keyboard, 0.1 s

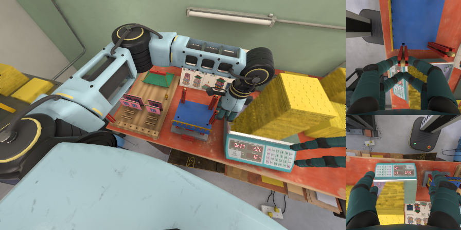R 360 280 39, 0 100 0, -98 0 22, 112, tips 19 -66 131, 19 66 131, -19 66 131, -19 -66 131. L 198 403 236, 0 100 0, 28 0 96, 13, tips 19 14 130, 19 -15 131, -19 -6 127, -19 5 127. Base. Head 25 60. Camera 1475, 0 87 50, 100 0 0

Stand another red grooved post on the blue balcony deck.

L> a1 f1 w1 j1 x13
